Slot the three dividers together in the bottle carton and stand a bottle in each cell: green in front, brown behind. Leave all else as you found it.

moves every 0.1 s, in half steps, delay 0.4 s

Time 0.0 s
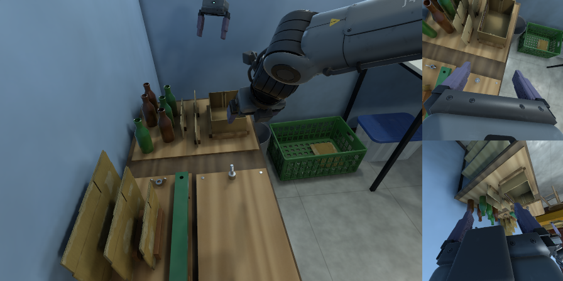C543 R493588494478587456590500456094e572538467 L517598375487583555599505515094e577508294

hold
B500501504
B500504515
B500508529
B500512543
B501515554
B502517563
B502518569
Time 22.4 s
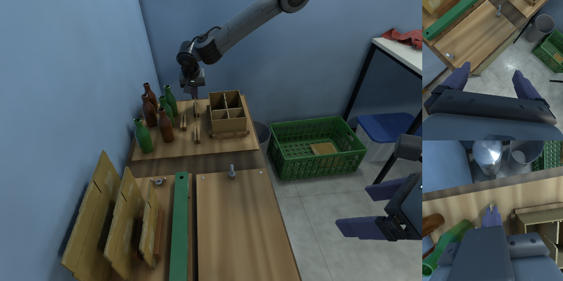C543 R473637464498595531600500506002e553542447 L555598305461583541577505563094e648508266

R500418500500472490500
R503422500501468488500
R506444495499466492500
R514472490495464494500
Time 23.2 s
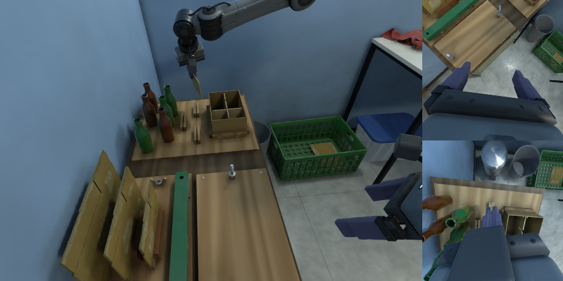C543 R474612463496596529593493536002e563544458 L555598305461583541577505563094e648508266

R520504482494464501500
R523504482496464502500
R519502479496466502500
R520504482496466502500
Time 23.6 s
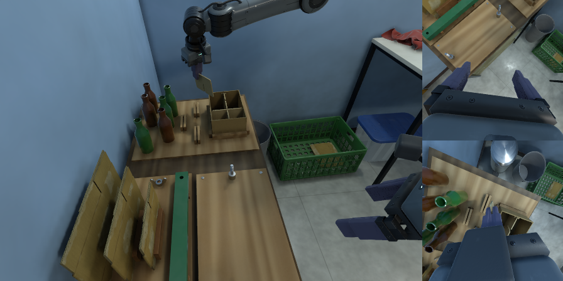C543 R478612459491597523579493560002e571546457 L555598305461583541577505563094e648508266

R520504482496464502500
R521504480498464503500
R521502480498464503500
R521502480498464503500
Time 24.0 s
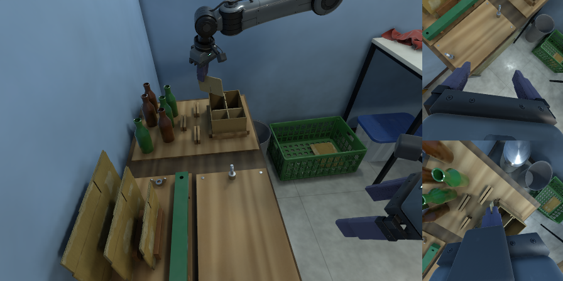C543 R483613454484597516560497580002e580548455 L555598305461583541577505563094e648508266

R520502482498464506500e532498500
R520502482500466507500
R521502483500466507500
R519502479500466507500
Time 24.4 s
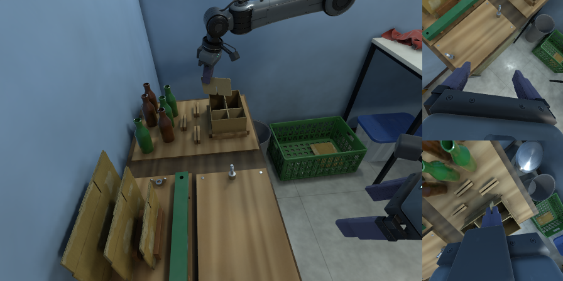C543 R488613450479597509536499593002e588549453 L555598305461583541577505563094e648508266

R517502483501470506500
R512502489500476503500
R507502493500486503500
R503500495
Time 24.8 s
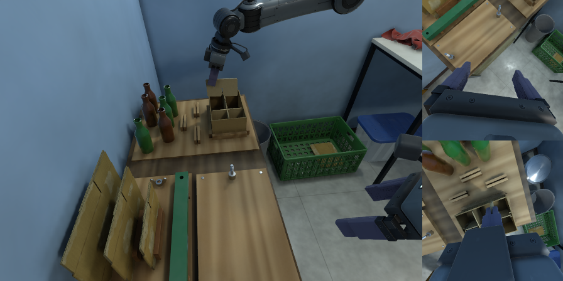C543 R492614446472596502510501600002e595548453 L555598305461583541577505563094e648508266

R501500498500498500500
hold
hold
hold
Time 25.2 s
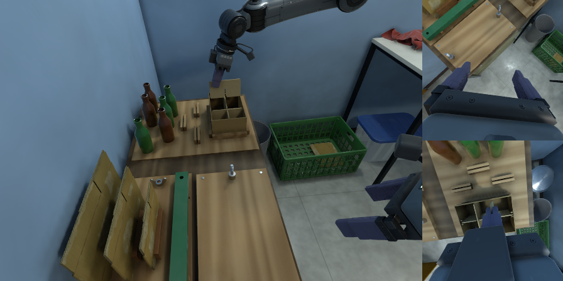C543 R495614444469595498494500600002e599547455 L555598305461583541577505563094e648508266

R500512500
R500526500
R500530503
R499532502
R500544500
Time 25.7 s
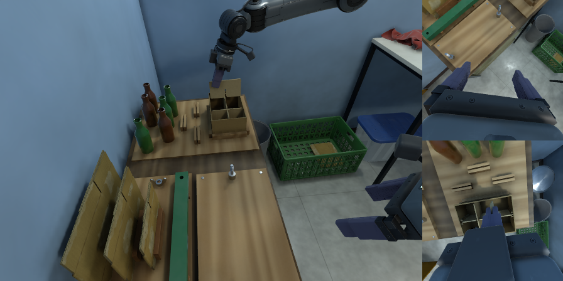C543 R495614444469595498494500600002e599547455 L555598305461583541577505563094e648508266

R500554500
R500556500
R500550500
R502540501
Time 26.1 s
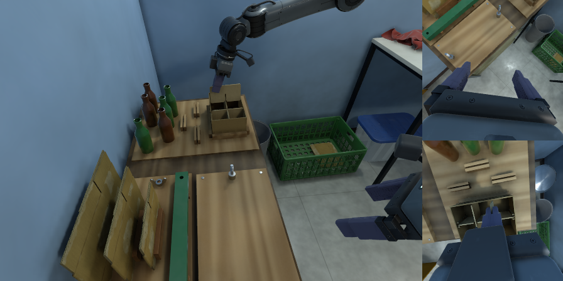C543 R495620444469595498494500600002e598547457 L555598305461583541577505563094e648508266

R502524501500500500514
R502512501
hold
hold
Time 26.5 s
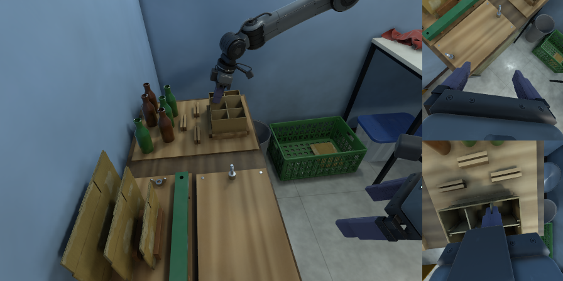C543 R495632444470595498494500600002e594547458 L555598304461583540577505563094e648508266

hold
hold
R498498499
hold
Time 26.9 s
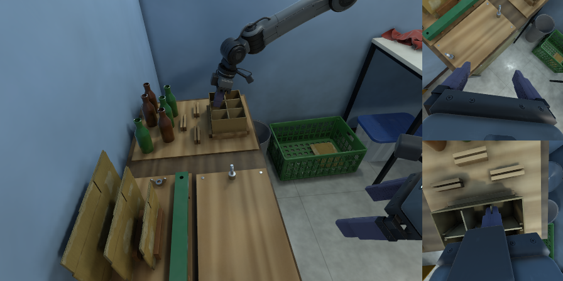C543 R495635444469595498494500600002e593547458 L555598304461583541577505563094e648508266

hold
hold
R500478500
R497452500500500500505
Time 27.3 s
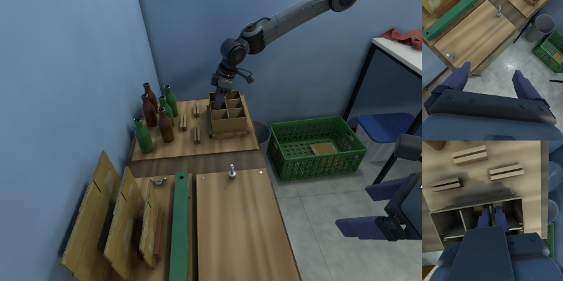C543 R495636444470595498494500600016e593547458 L555598305461583541577505563094e648508266

R483432503500504500500
R467420506500506500513
R447416507500510500500
R432424511500514500512
R415450514500518500500
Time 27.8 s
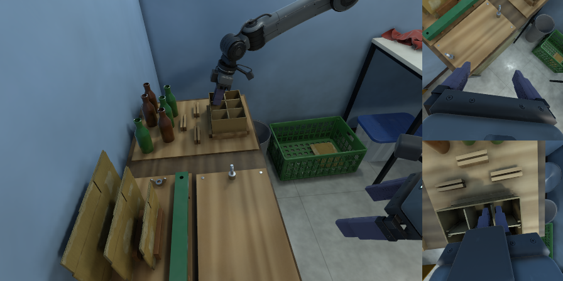C543 R495630444469595498494500600016e595547458 L555598305461583541577505563094e648508266

R401476516500520500505
R395494517500522500500
R395500517502522501504
R409504515502518501500
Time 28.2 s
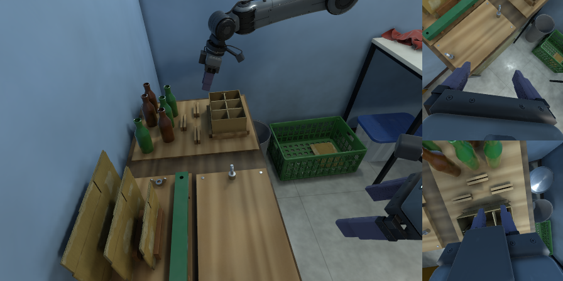C543 R484613446469595500502500600036e589548453 L555598305461583541577505563094e648508266

R428504513500514500500
R458502507500510500500
R481500503
R494502501
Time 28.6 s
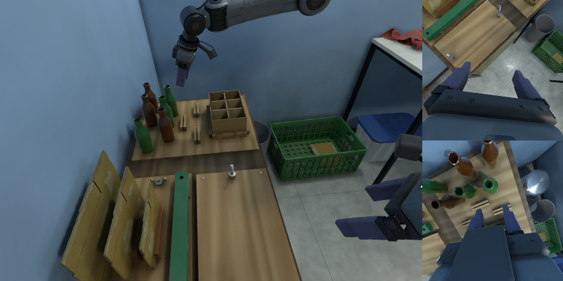C543 R461610449470595505518500598045e567546453 L555598305461583540577505563094e648508266

hold
hold
hold
hold
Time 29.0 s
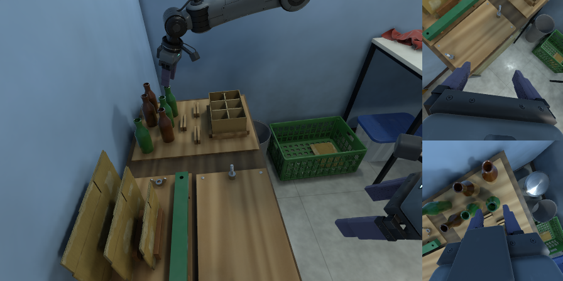C543 R451611451470595508525500597045e556543452 L555598305461583541577505563094e648508266

hold
L500498500
Re504512501 Le502506497
Re504524501 Le505512493
Re506530499 Le506516492
Re506530499 Le505516493
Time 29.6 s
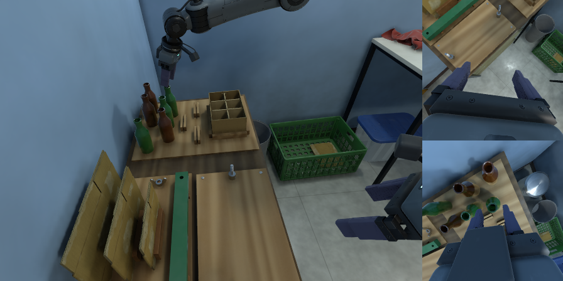C543 R450611451470595508525500597045e556543452 L555598305461583541577505563094e648508266

Re503526500 L500502500e503516495
R500500500 Le502510497
hold
hold
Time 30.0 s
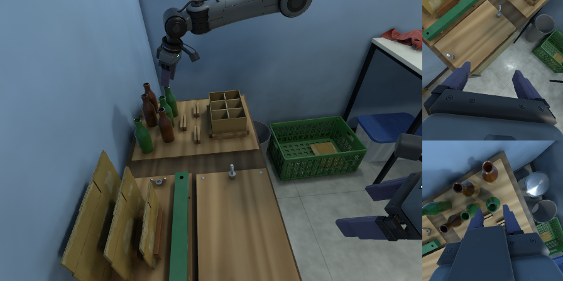C543 R450611451470595508525500597045e556547452 L555598304461583540577505563094e649510265

L500500500
hold
hold
R496514502
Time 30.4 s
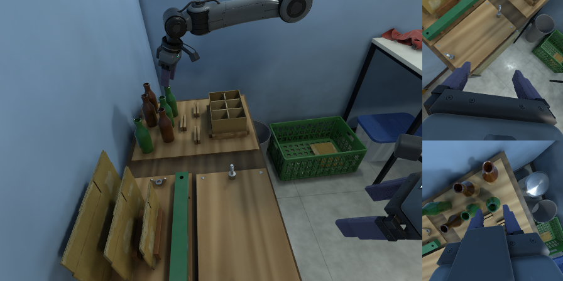C543 R450611451470595508525500597045e557551452 L555598305461583540577505563094e650513264

R493528503
R491536503499502502500
R489540502
R492538501
R492528501
